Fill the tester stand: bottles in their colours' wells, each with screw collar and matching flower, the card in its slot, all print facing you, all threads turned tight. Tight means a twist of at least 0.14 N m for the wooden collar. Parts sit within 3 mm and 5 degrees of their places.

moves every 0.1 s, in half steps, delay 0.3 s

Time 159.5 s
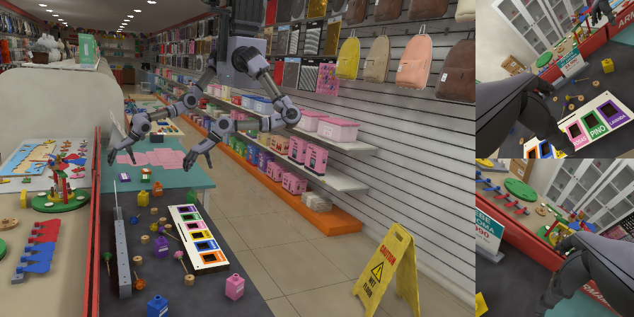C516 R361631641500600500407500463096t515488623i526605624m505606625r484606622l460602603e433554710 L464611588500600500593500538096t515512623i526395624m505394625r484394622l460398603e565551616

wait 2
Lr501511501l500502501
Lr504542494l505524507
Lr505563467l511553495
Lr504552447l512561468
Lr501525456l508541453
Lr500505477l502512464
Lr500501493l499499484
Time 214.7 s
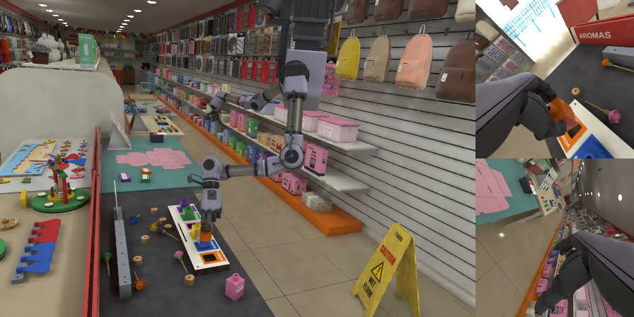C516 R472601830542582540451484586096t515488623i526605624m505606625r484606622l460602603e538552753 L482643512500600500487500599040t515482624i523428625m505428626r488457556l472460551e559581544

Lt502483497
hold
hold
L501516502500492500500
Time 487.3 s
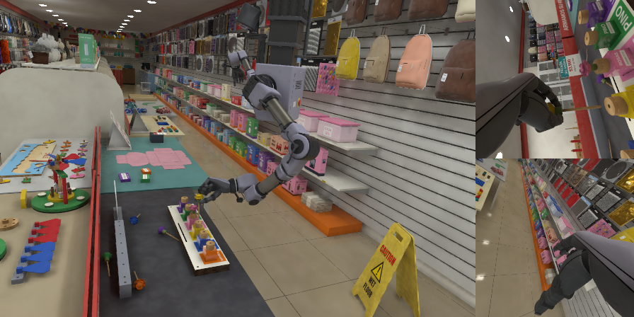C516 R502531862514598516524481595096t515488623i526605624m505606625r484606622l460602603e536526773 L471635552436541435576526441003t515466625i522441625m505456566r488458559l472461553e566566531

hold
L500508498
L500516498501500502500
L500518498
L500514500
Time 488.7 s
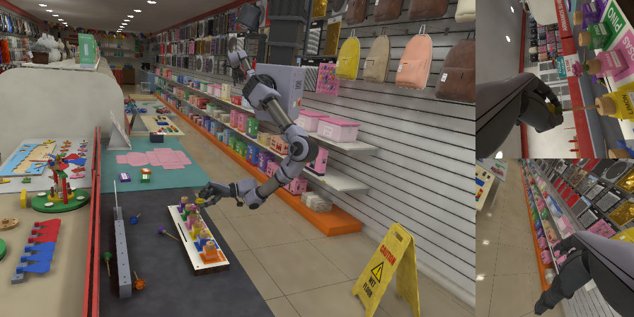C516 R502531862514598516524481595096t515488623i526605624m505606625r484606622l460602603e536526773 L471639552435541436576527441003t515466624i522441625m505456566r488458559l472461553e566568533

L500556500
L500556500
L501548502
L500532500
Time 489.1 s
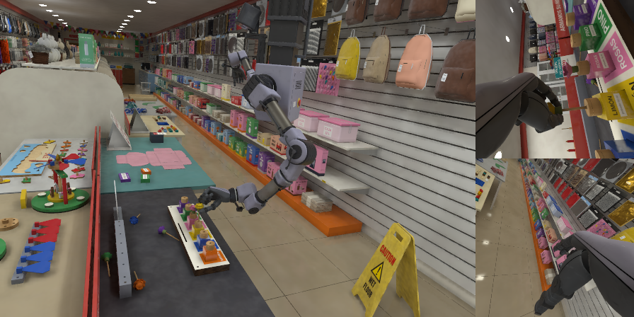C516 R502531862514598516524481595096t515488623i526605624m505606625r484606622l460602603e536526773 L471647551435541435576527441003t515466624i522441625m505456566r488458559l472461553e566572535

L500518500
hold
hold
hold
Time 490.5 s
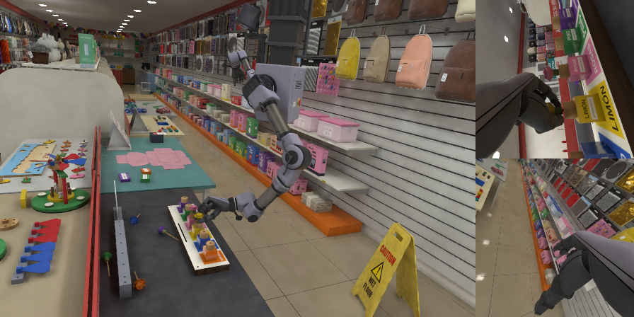C516 R502531862514598516524481595096t515488623i526605624m505606625r484606622l460602603e536526773 L472656552435541436576527441005t515468624i522439625m505456566r488458559l472461553e563579541

L491454496482470491500t500511500i501490500m500500506r500501505l500501504
L458464463471454482500t500508500m500500506r500501505l500501504
L437486439467442469500m500500504r500501504l500501503
L433506430469436453500m500500503l500501502
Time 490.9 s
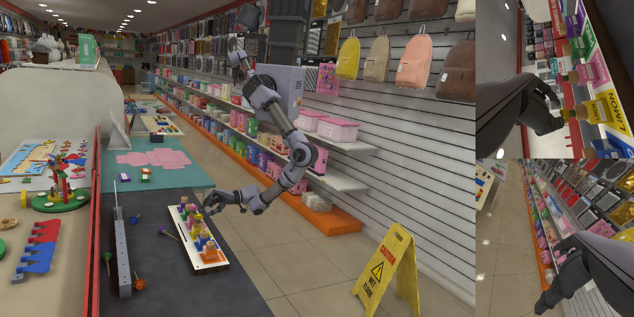C516 R502531862514598516524481595096t515488623i526605624m505606625r484606622l460602603e536526773 L477649557441539430580523445014t515474624i522433625m505456568r488459560l473461555e570576545

L438520435477440434500l500501502
L444526445490446417500r500500501l500500501
L452524461509460407500
L454522478526472404500
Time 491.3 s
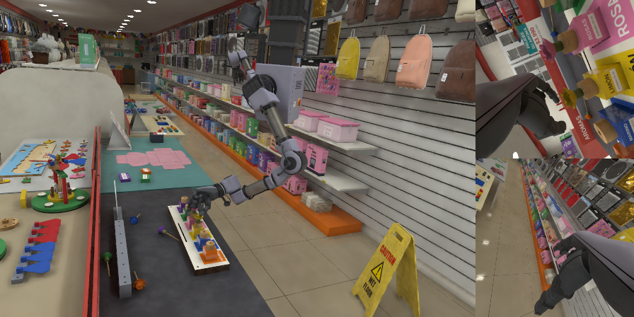C516 R502531862514598516524481595096t515488623i526605624m505606625r484606622l460602603e536526773 L466647542486530406598489482023t515480624i523428625m505456574r489460565l473462559e564587554

L456520495542490405500
L456518510559502412500
L457514522570514425500
L455512532580526438500
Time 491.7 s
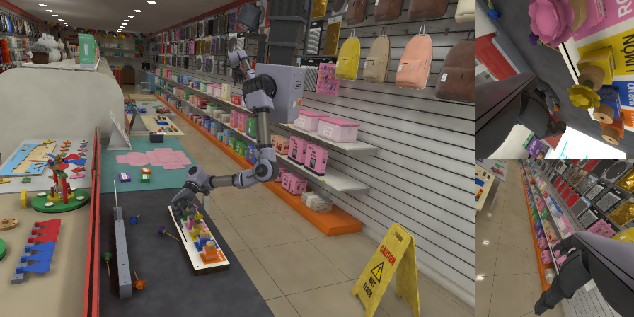C516 R502531862514598516524481595096t515488623i526605624m505606625r484606622l460602603e536526773 L458652535531532411571429500023t515480624i523427625m505456574r489460566l473462559e537599557

L451510539588534454500
L450508543593538468500
L448506545596542481500
L445508546597542493500
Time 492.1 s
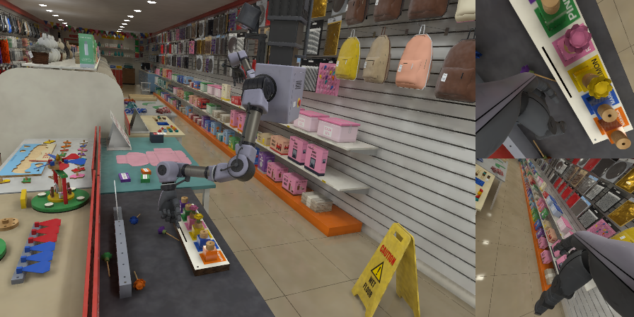C516 R502531862514598516524481595096t515488623i526605624m505606625r484606622l460602603e536526773 L449657542542555428522417449023t515480624i523427625m505456574r489460566l473462559e511596549

L448512543590540504500
L454514536576532511500
L469518525551520511500
L484520513527510507500
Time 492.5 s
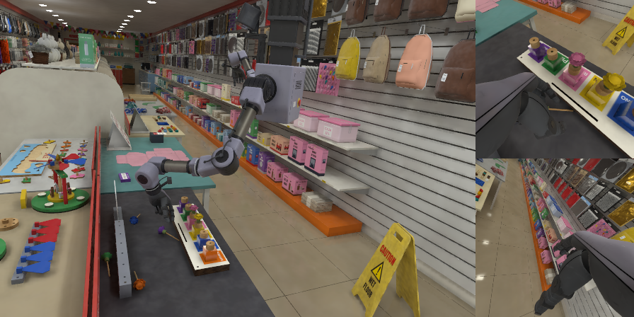C516 R502531862514598516524481595096t515488623i526605624m505606625r484606622l460602603e536526773 L438660553533588467489468406023t515480624i523427625m505456574r489460566l473462559e495588543

L495514505512504503500
L498506500
hold
L500502500
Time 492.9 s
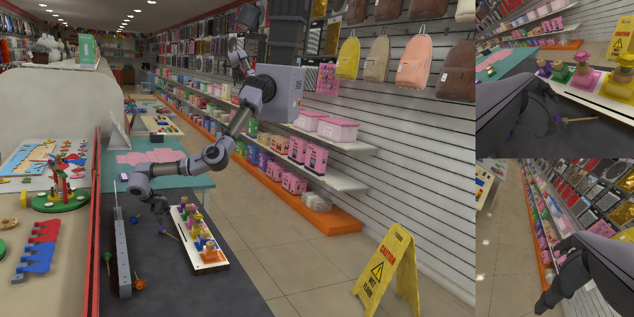C516 R502531862514598516524481595096t515488623i526605624m505606625r484606622l460602603e536526773 L432664559525597494477500403023t515480624i523427625m505456574r489460566l473462559e485586548

hold
L500500500
Lt500498500i500501500
L502508500t500495500i500504500
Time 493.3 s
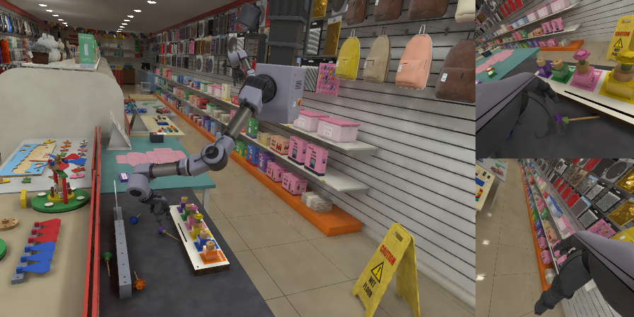C516 R502531862514598516524481595096t515488623i526605624m505606625r484606622l460602603e536526773 L432665559524597494477500403023t515480624i523427625m505456574r489460566l473462559e484586548

L502520500
L502536500t500496500i500504500
L500546500t500496500i500504500
L500548500t500496500i500504500
L498540500t500496500i500504500
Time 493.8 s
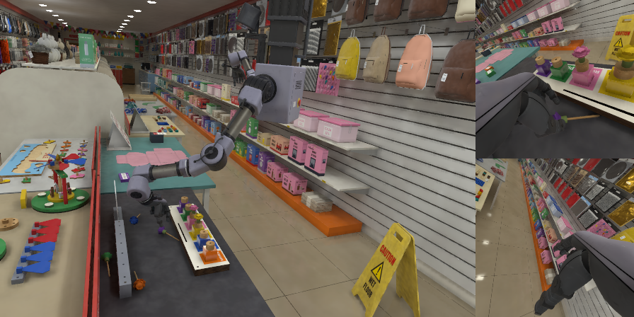C516 R502531862514598516524481595096t515488623i526605624m505606625r484606622l460602603e536526773 L433668559524597494477500403017t515476624i522431625m505456574r489460566l473462559e483587550

L500526500t500496500i500504500
L500514500t500496500i500504500
Lt500496500i500504500
Lt500496500i500504500
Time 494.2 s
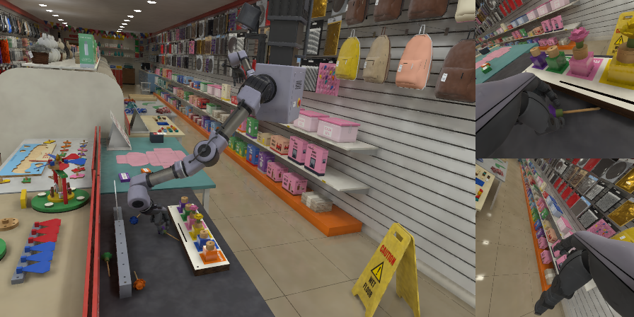C516 R502531862514598516524481595096t515488623i526605624m505606625r484606622l460602603e536526773 L433677559525597494477500403011t515471624i522435625m505456574r489460566l473462559e475587559

Lt500496500i500504500
L500500500t500499500i500501500
Lt500496499i499504499m500500499r500500499l500500499
Lt501495498i500505498m500500497r500500497l500500497
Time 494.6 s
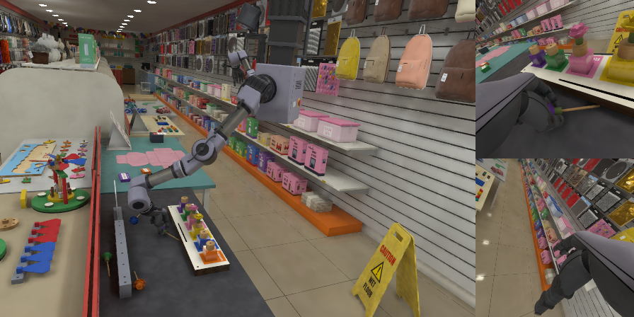C516 R502531862514598516524481595096t515488623i526605624m505606625r484606622l460602603e536526773 L433678559524597494477500403005t515467625i522439626m505456574r489460566l473462559e473586561

Lt500493498i499507498
Lm500500497r500500497
Lm500500497r500500497l500500498
Lt502494499m500500497
Lm500500497r500499497l500499498
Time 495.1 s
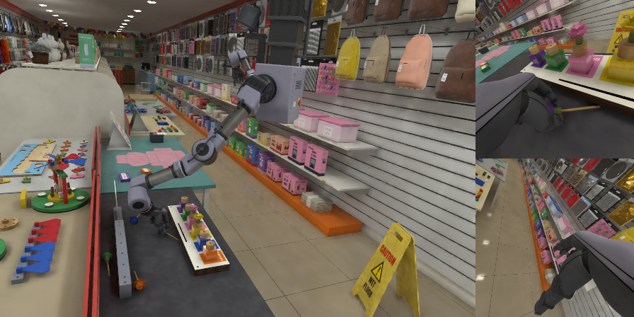C516 R502531862514598516524481595096t515488623i526605624m505606625r484606622l460602603e536526773 L433678559524597494477500403003t515466624i522440625m505456572r489460564l473462557e473586561

L499490498
L500480498496498501500
L504468493480492499500
L510462492466486498500
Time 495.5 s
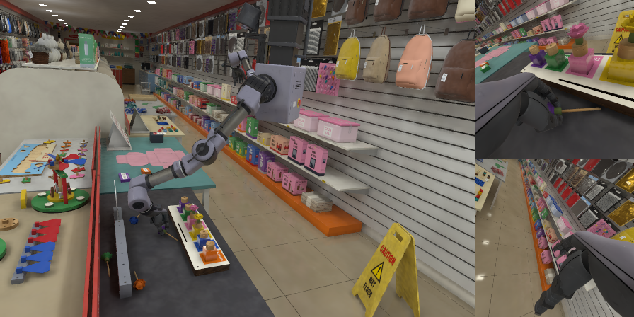C516 R502531862514598516524481595096t515488623i526605624m505606625r484606622l460602603e536526773 L433678559524597494477500403003t514466624i522441626m505456568r489459560l473462555e473586561

L511460488446478503500
L510464486427470511500
L507464487416462522500
L502464490414460538500
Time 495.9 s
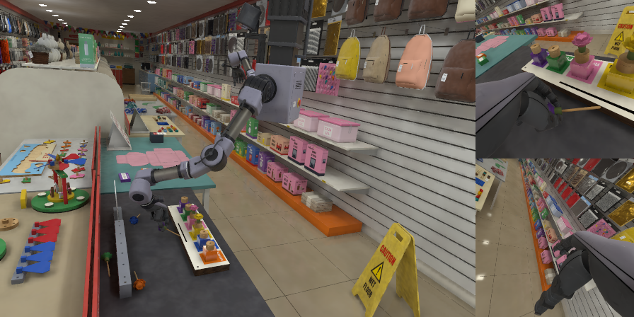C516 R502531862514598516524481595096t515488623i526605624m505606625r484606622l460602603e536526773 L433672557526595481482486403003t515466625i522441626m505456567r488459559l473461554e485589552

L499462498424462557500m500500499l500500499
L494460509435466570500
L490456522450476582500
L490452541463486596500
